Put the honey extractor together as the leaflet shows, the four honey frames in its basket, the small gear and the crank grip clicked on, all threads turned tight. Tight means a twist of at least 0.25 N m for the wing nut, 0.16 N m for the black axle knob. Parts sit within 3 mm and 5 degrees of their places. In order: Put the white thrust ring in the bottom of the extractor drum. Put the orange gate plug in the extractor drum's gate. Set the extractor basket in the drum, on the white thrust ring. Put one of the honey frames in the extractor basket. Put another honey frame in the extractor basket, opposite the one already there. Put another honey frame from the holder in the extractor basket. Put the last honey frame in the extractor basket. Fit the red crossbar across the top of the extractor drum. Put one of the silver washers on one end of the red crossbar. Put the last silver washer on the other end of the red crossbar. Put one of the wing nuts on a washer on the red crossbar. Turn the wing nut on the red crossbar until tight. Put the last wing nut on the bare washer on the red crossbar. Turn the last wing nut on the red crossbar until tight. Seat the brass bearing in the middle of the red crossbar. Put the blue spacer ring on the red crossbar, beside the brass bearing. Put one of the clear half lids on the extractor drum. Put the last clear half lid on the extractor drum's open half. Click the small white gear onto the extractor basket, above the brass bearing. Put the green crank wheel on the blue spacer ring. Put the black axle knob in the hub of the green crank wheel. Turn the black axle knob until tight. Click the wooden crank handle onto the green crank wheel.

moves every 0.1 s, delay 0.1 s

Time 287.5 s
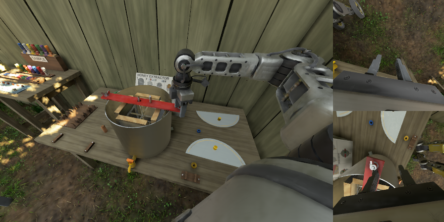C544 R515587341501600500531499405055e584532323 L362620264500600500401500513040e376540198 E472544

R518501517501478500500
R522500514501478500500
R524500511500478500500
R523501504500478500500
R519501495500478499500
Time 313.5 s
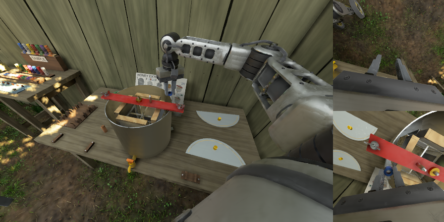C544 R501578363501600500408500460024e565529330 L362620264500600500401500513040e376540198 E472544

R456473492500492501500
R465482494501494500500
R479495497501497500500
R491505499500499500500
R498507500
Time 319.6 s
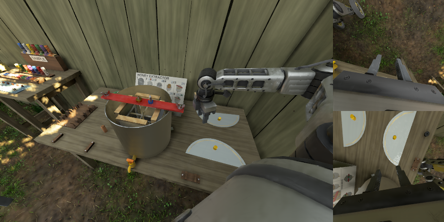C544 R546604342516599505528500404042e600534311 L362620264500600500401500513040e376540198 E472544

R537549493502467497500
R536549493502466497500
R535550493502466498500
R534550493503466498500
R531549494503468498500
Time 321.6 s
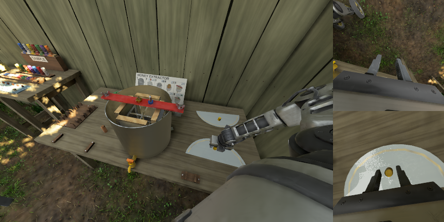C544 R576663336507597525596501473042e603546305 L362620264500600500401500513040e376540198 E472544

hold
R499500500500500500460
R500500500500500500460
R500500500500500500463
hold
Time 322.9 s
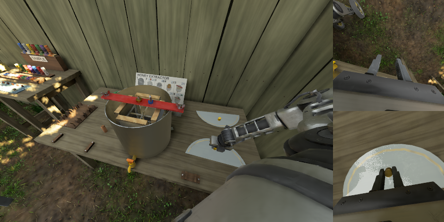C544 R576663336507597525596500472021e604547303 L362620264500600500401500513040e376540198 E472544

Re505506491
hold
Re504505492
Re504505492
Re504506491
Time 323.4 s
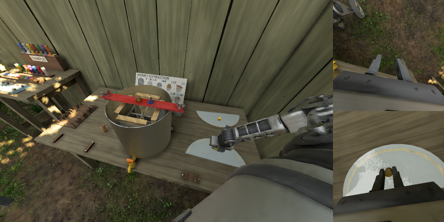C544 R577663336507597525596500473021e607550299 L362620264500600500401500513040e376540198 E472544

Re503506492
Re503506492
Re503506492
Re503507491
Re503508489
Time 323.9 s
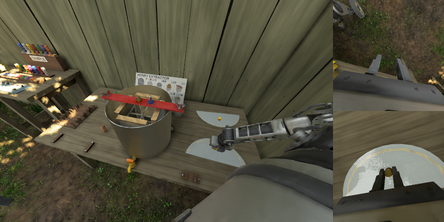C544 R577663336507597525596500473021e608553295 L362620264500600500401500513040e376540198 E472544

Re503509488
Re503508489
hold
hold
hold
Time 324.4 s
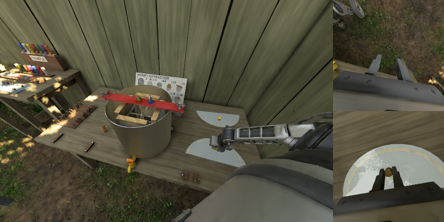C544 R577662336507597525596500473021e610557290 L362620264500600500401500513040e376540198 E472544

R500489500
R499477502
R498463508500503500500
R496455516500506500500
R493455528500509500500
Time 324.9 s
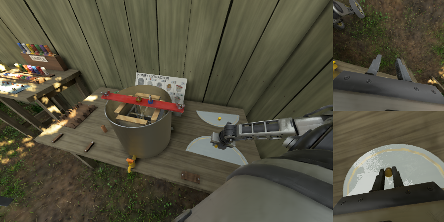C544 R576654337507596525596501471021e611549292 L362620264500600500401500513040e376540198 E472544

R490461537500513500500
R487465543500515500500
R484468544500516500500
R482468542500515500500
R481467541501515500500
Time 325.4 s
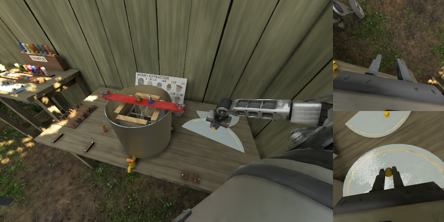C544 R570633356513597522586500449021e608550296 L362620264500600500401500513040e376540198 E472544

R480465538501514500500
R478463536501513500500
R477460532500512500500
R475458528500512499500
R474456524501510499500
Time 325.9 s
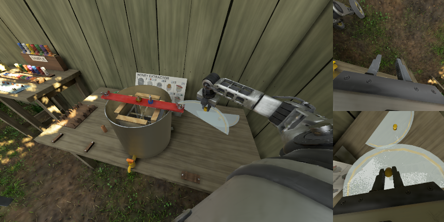C544 R560616375518597519572500430021e592561309 L362620264500600500401500513040e376540198 E472544

R473455522501508500500
R472455519501507500500e470479526
R470455518501506500500e472469526
R469454516501505500500e471468523
R467455514501504501500e469468520
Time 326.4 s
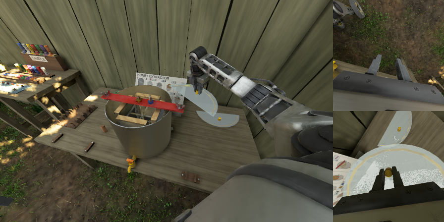C544 R544591387522596516558500419021e575554323 L362620264500600500401500513040e376540198 E472544

R464457512e467465518
R462459510500499500500e462467515
R458462509501496500500
R454467507501493500500
R450475505500489500500
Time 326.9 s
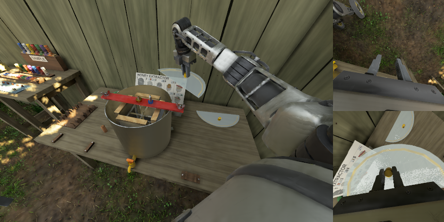C544 R524568394522596516557500418021e556537331 L362620264500600500401500513040e376540198 E472544

R446484503500485500500
R444495501501481501500
R444505500501479501500
R445514498500477500500
R447520497500475500500
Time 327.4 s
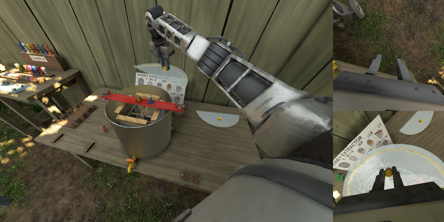C544 R496562395516596522579501438021e533529330 L362620264500600500401500513040e376540198 E472544

R452526495500476500500
R459529495500479501500
R473526497500486501500
R488520499500493500500
R497510500
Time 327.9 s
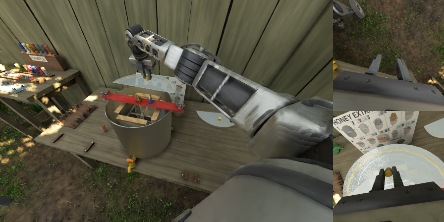C544 R473576393507596526596501473021e517532325 L362620264500600500401500513040e377540198 E472544

R499503499
R500500499499500500500
hold
hold
R499505497
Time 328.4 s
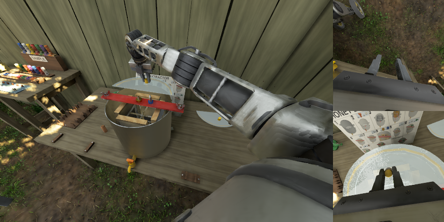C544 R472579393506597525597500475021e516532325 L362620264500600500401500513040e376540198 E472544

R499511493
R499515492
R499515493
R499513496
R499511498
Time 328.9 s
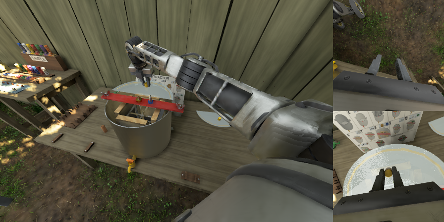C544 R471584390506596526597500475021e520538326 L362620264500600500401500513040e376540198 E472544

R500509500
R500508500
R500505500
hold
hold
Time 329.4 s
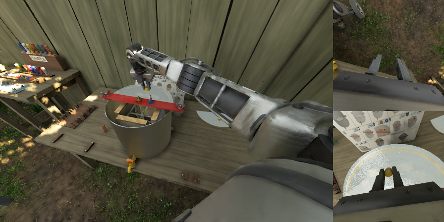C544 R471590390506597525597500475021e520540326 L362620264500600500401500513040e376540198 E472544

R500500500500499500521
hold
R500499500500500500500
hold
hold
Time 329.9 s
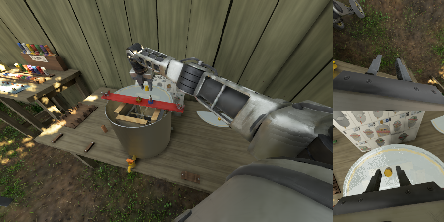C544 R471589390506597525597500475042e520540326 L362620264500600500401500513040e376540198 E472544

hold
R500498500
R500489499
R502480500
R512476501501501500500e513497506
R525478502502502499500
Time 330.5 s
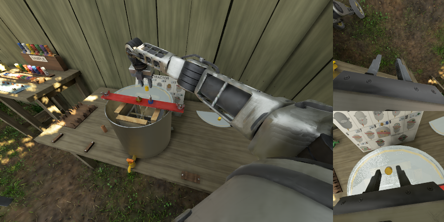C544 R472584390506596526597500475042e520538326 L362620264500600500401500513040e376540198 E472544

R543490504503503499500
R558503504504503499500
R565512504504503499500
R564515504504503499500
R563517503504503498500
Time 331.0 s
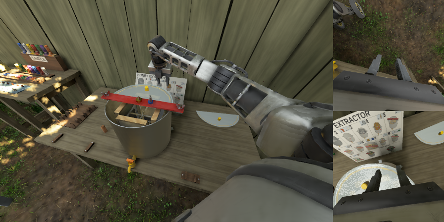C544 R499583392509594532595501470042e546544331 L362620264500600500401500513040e376540198 E472544

R563519503504503498500
R563520503503503499500
R563520503503502499500
R562521502503502498500
R562521502503502498500
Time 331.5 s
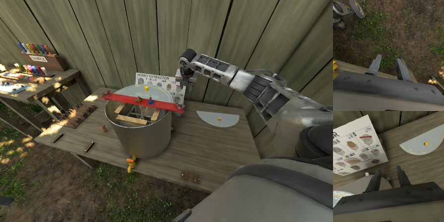C544 R533593393513591538594500466042e576548324 L362620264500600500401500513040e376540198 E472544

R562521502503501499500
R563520503503501499500
R563520504503502499500
R563520504503502499500
R562520504503502499500
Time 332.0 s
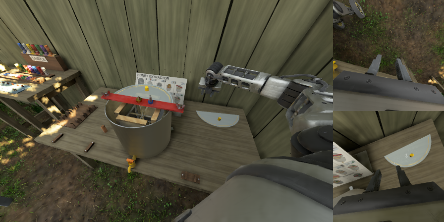C544 R567604395517589543593500463042e595546313 L362620264500600500401500513040e376540198 E472544

R562520504503502498500
R561520504
R557519503502501499500
R545515502
R530510501
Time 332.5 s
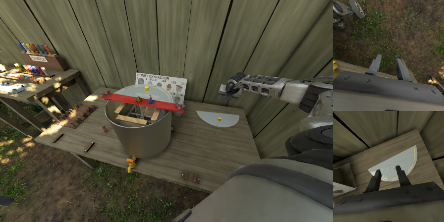C544 R596614397520587546592500461042e603543306 L362620264500600500401500513040e376540198 E472544

R514505501
hold
hold
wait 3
R499501500
hold
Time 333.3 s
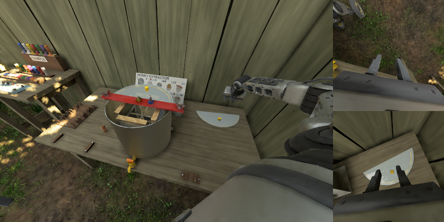C544 R604617397520586546592500460042e604544305 L362620264500600500401500513040e376540198 E472544

hold
hold
R500502500 L500502500
R500508500e500510500 L500508500e500509500
R500517500e500518500 L500517500e500518499
R500524500e500523500 L500523500e500523500
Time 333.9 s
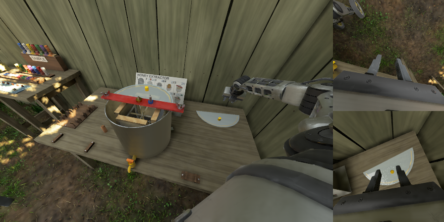C544 R604617397520586546592500460042e603544305 L362621264500600500401500513040e376540198 E472544

R500526501e499524501 L500526500e500524501
R500526500e499525500 L500526500e500524501
R500523500e500523500 L500524500e500523500
R501521500e500521500 L499521500e500522500
R501518500e501520500 L500518500e500520499
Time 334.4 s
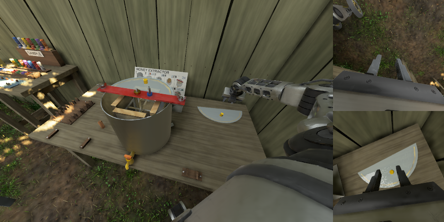C544 R604619397520587546592500460042e603545306 L362622264500600500401500513040e376541199 E472544

R500513500e502516499 L500513500e500517498
Re501508500
R500500500
hold
hold
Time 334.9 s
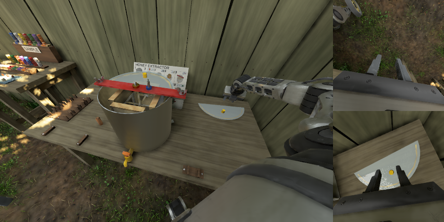C544 R604616397520586546592500460042e604544305 L362620264500600500401500513040e376540198 E472544

hold
R500509499
R499518499
R499526499
R500529498
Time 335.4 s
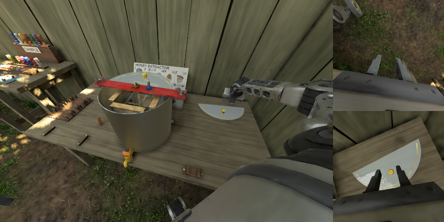C544 R604621397520587546592500460042e603546306 L362620264500600500401500513040e376540198 E472544

R500530498
R499529498
R499525499500499500500
R500521500
R501518500
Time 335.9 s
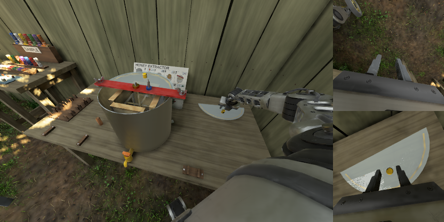C544 R603636396519587546592500461042e598553308 L362620264500600500401500513040e376540198 E472544

R500515500
R500508500
R500503500
hold
R499500500500500500460
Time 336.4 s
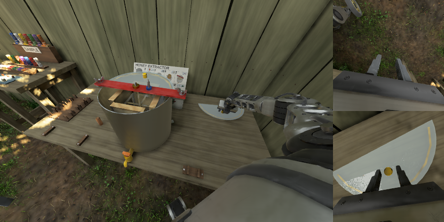C544 R604642396519587546592500461042e595557309 L362620264500600500401500513040e376540198 E472544

R500500500500500500460
R500499500500500500463
hold
hold
hold
